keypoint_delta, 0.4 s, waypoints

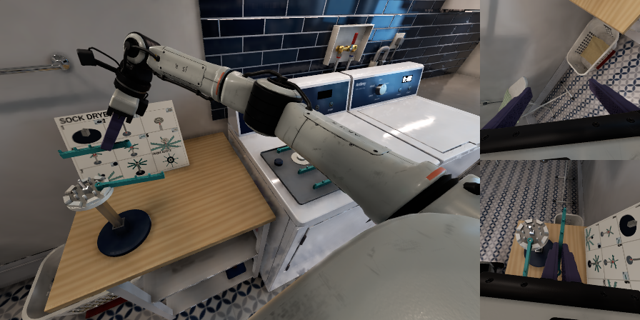R -356 278 376, -59 78 -21, -33 0 94, 8. L -621 268 -99, -52 71 48, 75 65 -14, 128. Base. Camera 478, 0 67 74, 100 0 0

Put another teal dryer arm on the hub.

R502501502496499508501499493 L500500503500501500500501500 B497500529
